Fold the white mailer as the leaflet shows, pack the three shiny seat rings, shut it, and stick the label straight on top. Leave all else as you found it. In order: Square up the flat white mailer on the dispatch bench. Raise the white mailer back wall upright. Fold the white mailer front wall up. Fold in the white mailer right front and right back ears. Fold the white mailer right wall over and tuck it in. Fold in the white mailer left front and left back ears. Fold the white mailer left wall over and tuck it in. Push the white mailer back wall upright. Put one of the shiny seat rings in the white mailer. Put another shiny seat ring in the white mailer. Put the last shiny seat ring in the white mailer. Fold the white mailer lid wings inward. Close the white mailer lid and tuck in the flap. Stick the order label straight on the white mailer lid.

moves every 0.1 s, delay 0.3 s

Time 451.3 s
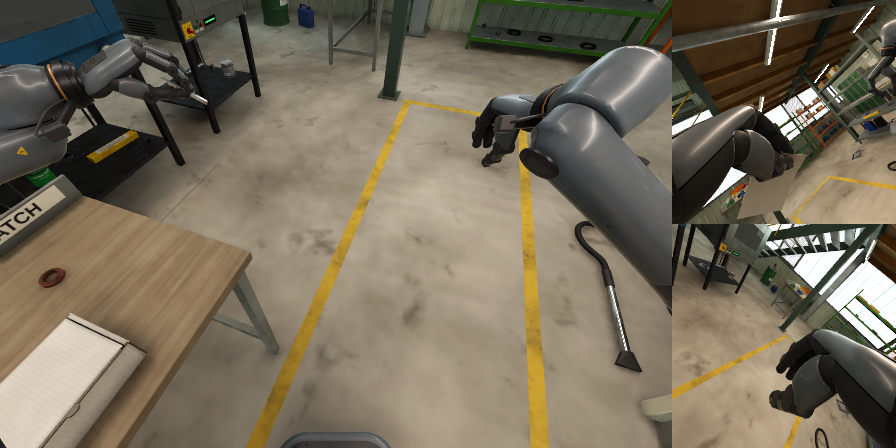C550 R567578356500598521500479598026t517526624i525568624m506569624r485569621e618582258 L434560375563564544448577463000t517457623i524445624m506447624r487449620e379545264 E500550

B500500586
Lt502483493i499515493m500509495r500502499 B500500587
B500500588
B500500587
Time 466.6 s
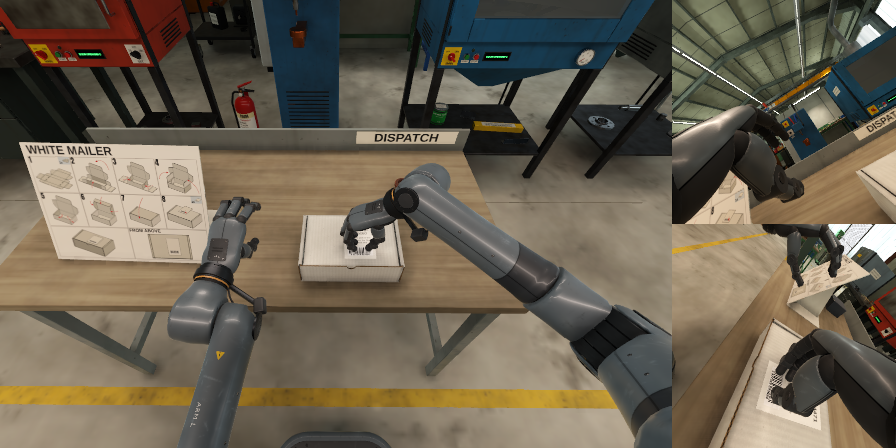C550 R516640349500600500402500517020t517530623i525566624m506567625r485569621e594597277 L457619347514558581501581442060t516491624i527415625m506415625r484415621e451619207 E500550

hold
Le495500502
hold
R501497500t500497500i500503500m500503500r500503500 L498501501500499501500
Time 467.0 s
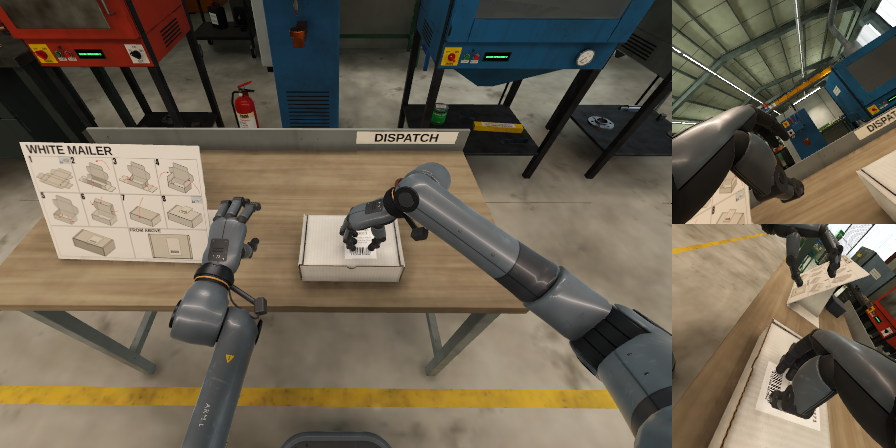C550 R516640349500600500402500517026t517526623i525568625m506568624r485569621e594597278 L458619347514557581501581442060t516491624i527415625m506415625r484415621e449619208 E500550

R509482500500501500500t500491500i501509500m500509500r499508500 L487498506501494505500
R518469500500503500500t500486500i501514500m500514500r499511500 L480497509501490508500
R525468500501505501500t500486500i501514500m500514500r499512500 L486497506500492506500
R528473501501508501500t500490500r499510500 L495499501
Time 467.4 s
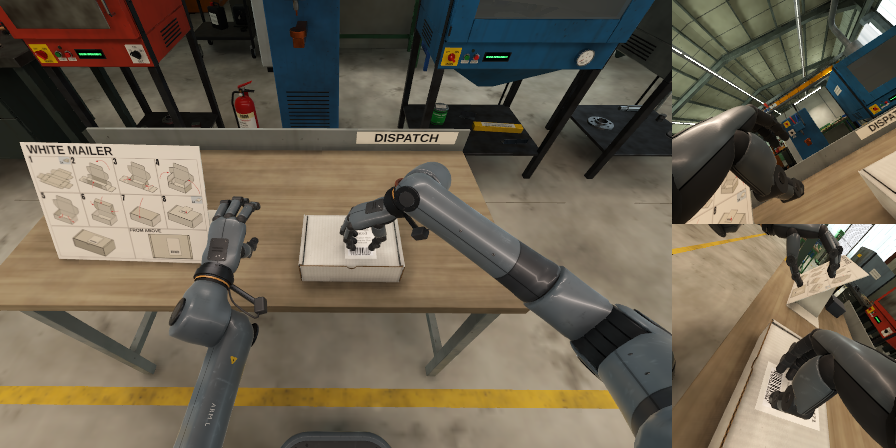C550 R517639349500600500402500518028t517524623i526569625m506569624r485570621e594597278 L456618348511557581501582442060t517491624i527415625m506415625r484415621e448619208 E500550

R532478501500512501500
R535483501500514502500
R538486502501515502500
R539486502501516502500
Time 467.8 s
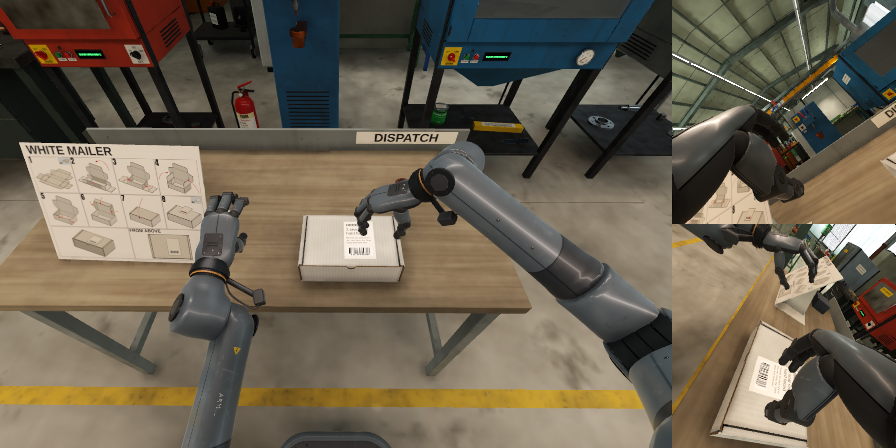C550 R527625350499600501404498527058t517510623i527584625m506584624r484584621e601593275 L451618350500558582500582442060t517491624i527415625m506415625r484415621e454620210 E500550

R538487502501516503500
R534488502501514502500
R520493501500508501500
hold
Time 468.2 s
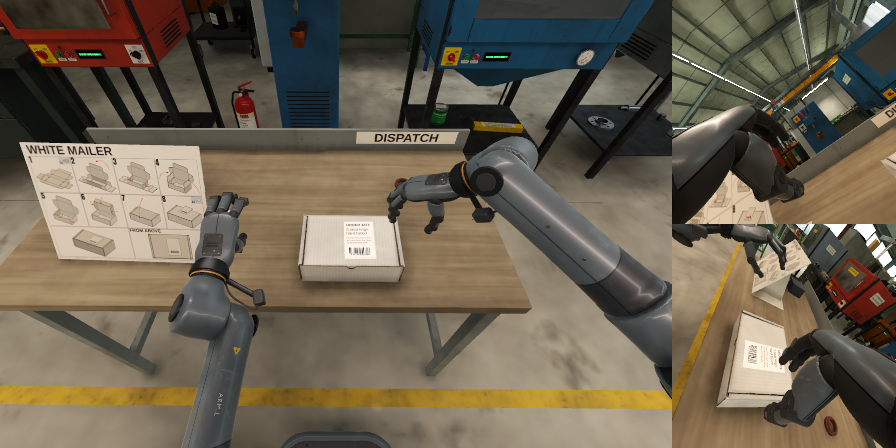C550 R543619351496600503413495549060t517508623i527585625m506585624r484585621e610590265 L451618350500557582500582443060t517491624i527415625m506415625r484415621e454620210 E500550

R500500501 L499500500
R499500501
hold
R500500499 L501500500
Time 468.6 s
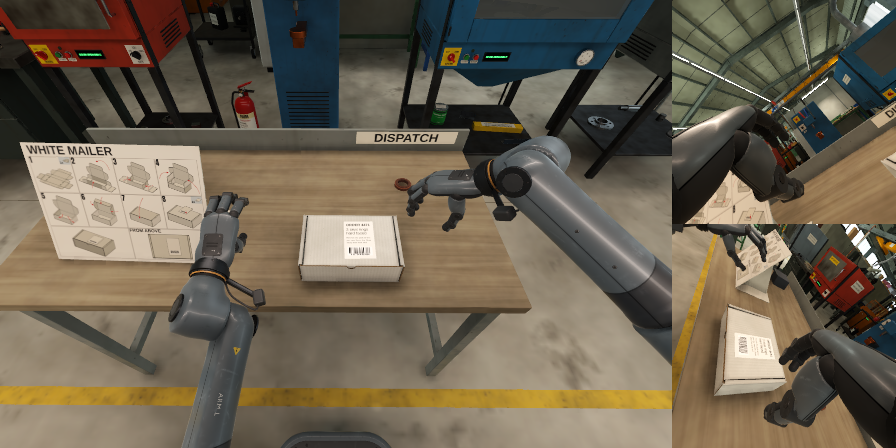C550 R551616351494600504418493557060t517508623i527585625m506585624r484585621e614589260 L451618350500557582500582443060t517491624i527415625m506415625r484415621e454620210 E500550

hold
hold
hold
hold
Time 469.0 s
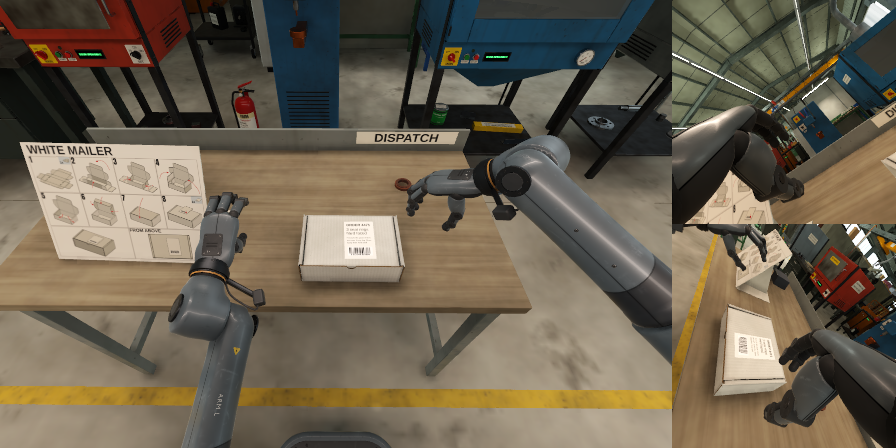C550 R551616351494600504418493557060t517508623i527585625m506585624r484585621e614589260 L451618350500558582500582442060t517491624i527415625m506415625r484415621e454620210 E500550

hold
hold
hold
hold
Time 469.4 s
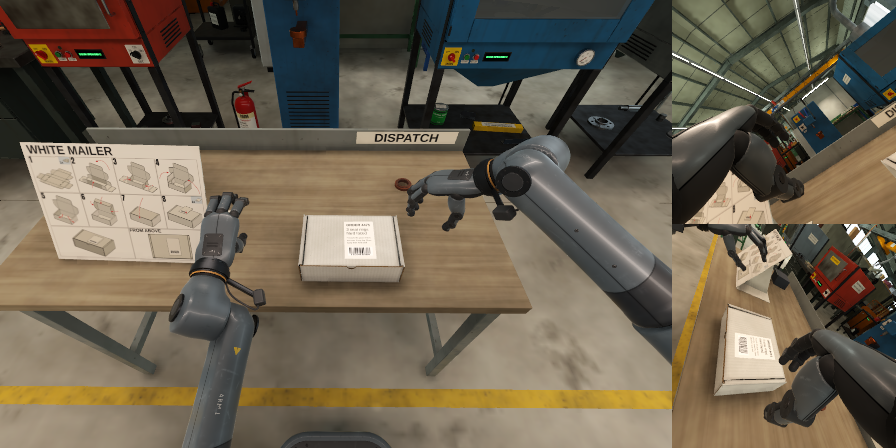C550 R551616351494600504418493557060t517508623i527585625m506585624r484585621e614589260 L451618350500558582500582442060t517491624i527415625m506415625r484415621e455620210 E500550

hold
hold
hold
hold
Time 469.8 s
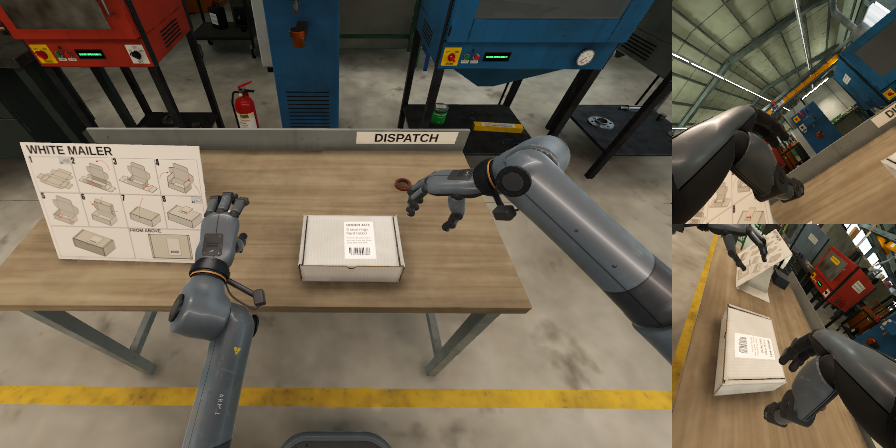C550 R551616351494600504418493557060t517508623i527585625m506585624r484585621e614589260 L451618350500557582500582443060t517491624i527415625m506415625r484415621e455620210 E500550

done
